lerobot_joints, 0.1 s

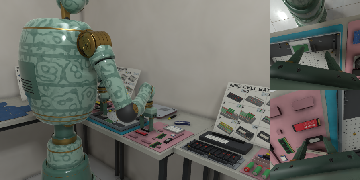R joints 8 29 -21 110 72 -125 72, 354 -263 21, 1 -1 -100, 0 100 -1, 55. L joints 64 20 -101 114 86 -100 106, 286 31 63, 0 -1 -100, 40 91 -1, 71. Torso joints 398. Base. Camera -538 -1045 506, 70 68 -22, 70 -71 1
{"right_j1.pos": 7.8, "right_j2.pos": 28.9, "right_j3.pos": -21.1, "right_j4.pos": 109.7, "right_j5.pos": 72.0, "right_j6.pos": -125.1, "right_j7.pos": 71.7, "right_grip.pos": 50, "left_j1.pos": 63.9, "left_j2.pos": 19.5, "left_j3.pos": -100.8, "left_j4.pos": 113.7, "left_j5.pos": 85.6, "left_j6.pos": -100.0, "left_j7.pos": 105.9, "left_grip.pos": 64, "t1.pos": 398.1, "forward.pos": 0.0, "left.pos": 0.0, "turn_left.pos": 0.0}

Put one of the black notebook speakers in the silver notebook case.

{"right_j1.pos": 7.9, "right_j2.pos": 28.9, "right_j3.pos": -21.2, "right_j4.pos": 109.6, "right_j5.pos": 72.1, "right_j6.pos": -125.3, "right_j7.pos": 71.8, "right_grip.pos": 41, "left_j1.pos": 64.6, "left_j2.pos": 28.9, "left_j3.pos": -102.4, "left_j4.pos": 120.2, "left_j5.pos": 83.5, "left_j6.pos": -98.0, "left_j7.pos": 83.2, "left_grip.pos": 58, "t1.pos": 398.1, "forward.pos": 0.0, "left.pos": 0.0, "turn_left.pos": 0.0}
